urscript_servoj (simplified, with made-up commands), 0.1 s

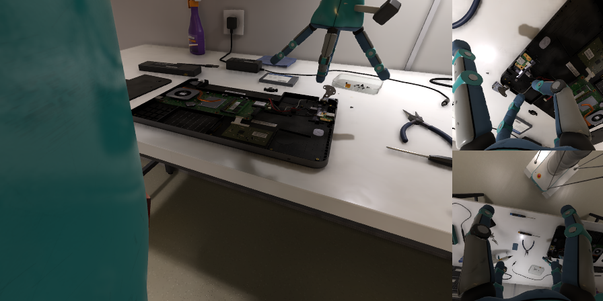R joints 118 27 -74 78 115 -97 -12, 418 22 316, 0 0 -100, 0 100 0, 126, tips 0 -73 123, 72 0 123, 0 72 123, -72 0 123. L joints 59 64 -50 94 -99 96 -108, 492 362 85, -2 3 -100, -84 -55 0, 21, tips 0 18 123, 97 0 108, 0 -16 123, -95 0 110. Torso joints 364. Camera 122 76 211, 41 71 -57, 87 -50 0
right: servoj([2.0548, 0.4638, -1.2894, 1.3535, 2.0085, -1.6876, -0.2077])
right: rq_move(0)
right: set_thumb([0.000, -0.073, 0.123])
right: set_index([0.072, 0.000, 0.123])
right: set_middle([0.000, 0.072, 0.123])
right: set_ring([-0.072, 0.000, 0.123])
left: servoj([1.0307, 1.1249, -0.8653, 1.6400, -1.7297, 1.6673, -1.8822])
left: rq_move(213)
left: set_thumb([0.000, 0.018, 0.123])
left: set_index([0.097, 0.000, 0.108])
left: set_middle([0.000, -0.016, 0.123])
left: set_ring([-0.095, 0.000, 0.110])
set_torso([0.364])

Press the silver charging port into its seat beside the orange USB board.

left: servoj([1.0134, 1.1149, -0.8749, 1.6357, -1.7477, 1.6441, -1.8812])
left: rq_move(236)
left: set_thumb([0.000, 0.015, 0.123])
left: set_index([0.096, 0.000, 0.108])
left: set_middle([0.000, -0.015, 0.123])
left: set_ring([-0.097, 0.000, 0.108])
